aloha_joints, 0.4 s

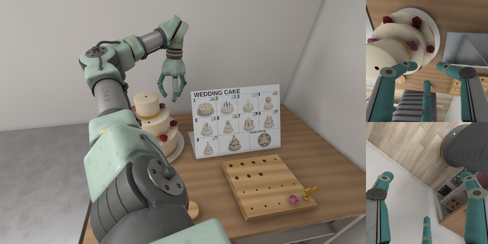R joints -17 130 29 110 -83 99 94, 385 -350 358, 0 0 -100, 0 100 0, 142, tips 0 -82 147, 71 41 147, -71 41 147. L joints 46 103 -38 76 -134 136 -51, 228 695 268, -10 -5 -99, 92 37 -11, 46, tips 0 31 146, 27 -16 146, -27 -15 146. Torso joints 362. Base. Head 70 37. Camera 53 84 611, 27 75 -60, 94 -34 0
[0.811, 1.806, -0.671, 1.334, -2.335, 2.381, -0.896, 0.33, 0.000, 0.031, 0.146, 0.027, -0.016, 0.146, -0.027, -0.015, 0.146, -0.304, 2.265, 0.503, 1.923, -1.449, 1.736, 1.632, 1.00, 0.000, -0.082, 0.147, 0.071, 0.041, 0.147, -0.071, 0.041, 0.147, 0.362, 0.000, 0.000, 0.000, 1.223, 0.645]

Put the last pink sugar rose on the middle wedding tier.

[1.041, 1.744, -0.789, 1.704, -2.266, 2.373, -0.377, 0.33, 0.000, 0.031, 0.146, 0.027, -0.016, 0.146, -0.027, -0.015, 0.146, -0.305, 2.265, 0.504, 1.923, -1.448, 1.735, 1.633, 1.00, 0.000, -0.082, 0.147, 0.071, 0.041, 0.147, -0.071, 0.041, 0.147, 0.362, 0.000, 0.000, 0.000, 1.221, 0.646]
